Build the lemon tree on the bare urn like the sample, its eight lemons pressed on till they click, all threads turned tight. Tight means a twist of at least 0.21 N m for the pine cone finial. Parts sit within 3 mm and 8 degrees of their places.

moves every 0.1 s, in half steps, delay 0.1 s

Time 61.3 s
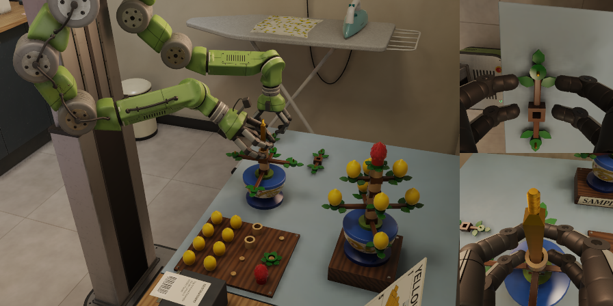C531 R513681548578561482478500402010t518485645i518511644m482519646r482480646e390643538 L522717634500600500594500465036t519526631i518474631m482474630r482525631e447638632

Rt500487501i500516502m500509500r500491500
Rt500492501m500509501r500491501
Rm500505500r500496500
Rm500502500
R493498501
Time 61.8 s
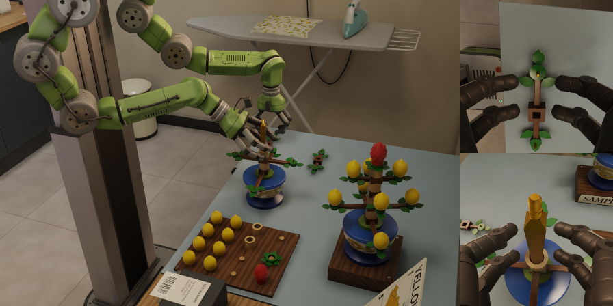C531 R513681548577562483478500402041t518471647i518528646m482529647r482471646e391642538 L522717634500600500594500465036t519526631i518474631m482474630r482525631e447638632

R472490505
R448480509500502500500t500503500i500498500m500497500r500502500
R439476506501506501500t500505500i500496500m500495500r500504500
R445474498503512506500t500505500r500504500
R456478486504522510500t500504500i500496500m500495500r500504500
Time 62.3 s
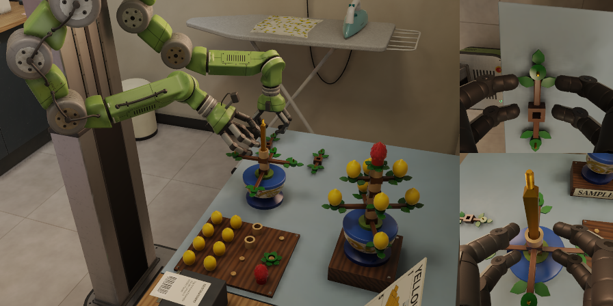C531 R503677549575563481475500403035t518475647i518526646m482526646r482474646e384640535 L522717634500600500594500465036t519526631i518474631m482474630r482525631e447638632

R468486475505530514500t500501500i500499500m500499500r500501500
R475496468507534516500t500505499i500494499m500494499r500506499
R477508464510534516500t500501500i500499500m500499500r500501500
R481512469511534514500t500502500i500498500m500497500r500502500
R484512474512534513500t500498501i500500501m500501501r500500501
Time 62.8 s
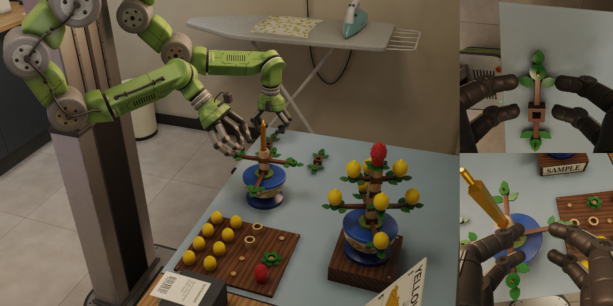C531 R494677541559574467449502414026t518480646i518522646m482521646r482478646e385638534 L522717634500600500594500465036t519526631i518474631m482474630r482525631e447638632

R485512479512534513500
R485516479512534513500t500499500m500501500
R485516476512534513500
R484518474512534513500
R482520473514534512500
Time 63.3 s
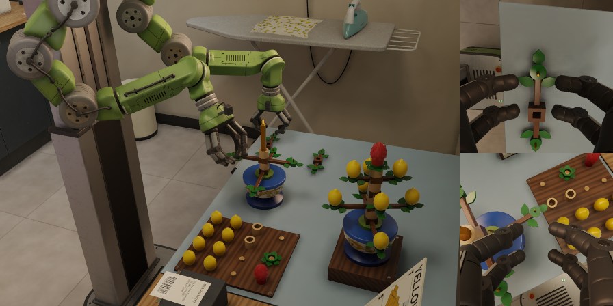C531 R490681535538584461424504435027t518478647i518522647m482522647r482478647e392638538 L522717634500600500594500465036t519526631i518474631m482474630r482525631e447638632

R481522471514534512500
R481522471511532512500
R479522470511532512500
R481522469514534509500
R481522469517534506500
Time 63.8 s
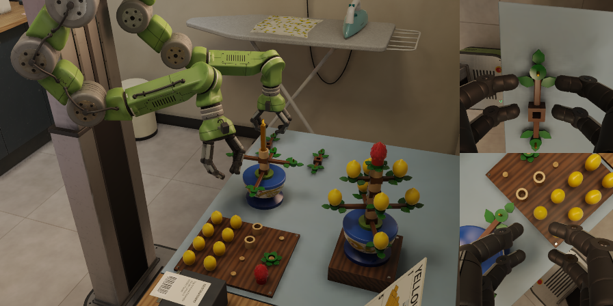C531 R484688527517592463408502462027t518478647i518522647m482522646r482478647e397638541 L522717634500600500594500465036t519526631i518474631m482474630r482525631e447638632

R479522470517534503500
R479522470517534500500
R478522468517532500500
R478522468517532500500
R478522468518534499500
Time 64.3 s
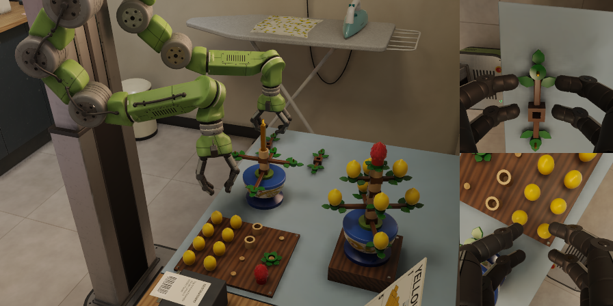C531 R479694519505597476400504493027t518478647i518522647m482522646r482478647e399639542 L522717634500600500594500465036t519526631i518474631m482474630r482525631e447638632

R478524468518534499500
R479522470516532499500
R479522470516532499500
R479522470517532500500
R481524474517532500500
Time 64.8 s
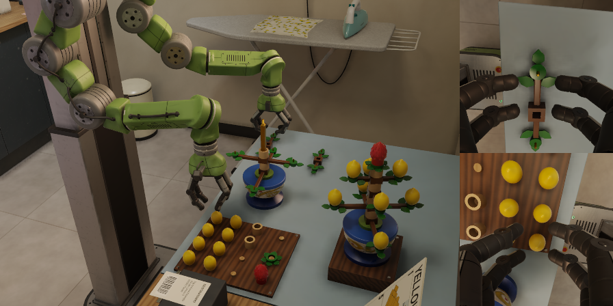C531 R473701511501600492403503525027t518478647i518522647m482522646r482478647e400641542 L522717634500600500594500465036t519526631i518474631m482474630r482525631e447638632

R483528480511524500500
R488530484506514500500
R492518491
hold
hold
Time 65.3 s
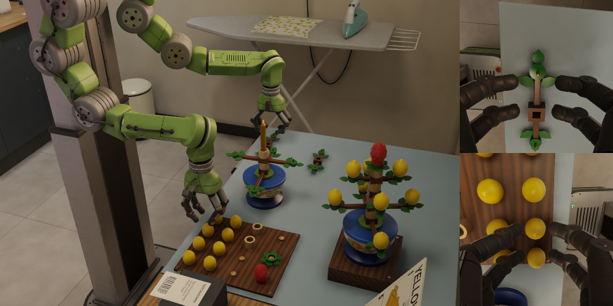C531 R470707507500600500408500540027t518478647i518522647m482522646r482478647e402643542 L522717634500600500594500465036t519526631i518474631m482474630r482525631e447638632

R500518500
R500536497
R500538497501502499500
R499536499t500503500i500497500m500497500r500503500
R499528499t500505500i500495500m500495500r500505500
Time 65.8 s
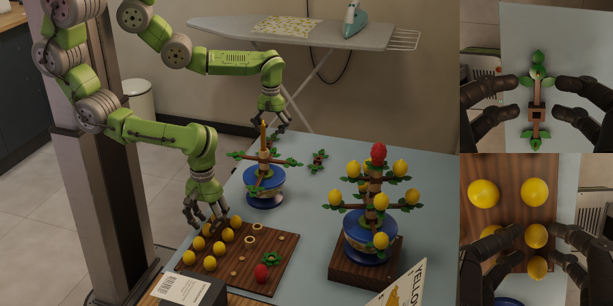C531 R471715506500600500408500540026t518479647i518521647m482521646r482479647e402645541 L522717634500600500594500465036t519526631i518474631m482474630r482525631e447638632

R497518500t500505500i500495500r500505500
R499508501t500505500i500495500m500495500r500505500
Rt500505500i500495500m500495500r500505500
Rt500505500i500495500m500495500r500505500
Rt500505500i500495500m500495500r500506500
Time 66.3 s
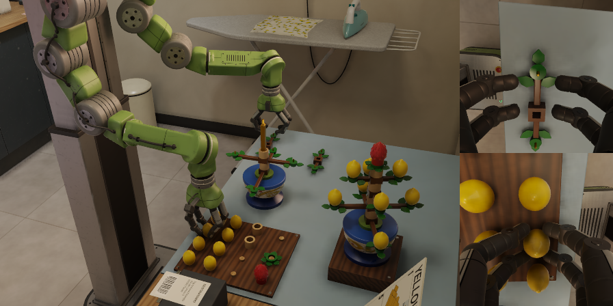C531 R471718506500600500408500540012t518487647i518514647m482515647r482486647e403645541 L522717634500600500594500465036t519526631i518474631m482474630r482525631e447638632

Rt500501499i500498499m500498499r500502499
Rt500504498i500493497m500493497r500507497
R497500500t500506497i500490495m500490495r500510495
Ri500491496m500491496
Rm500492497
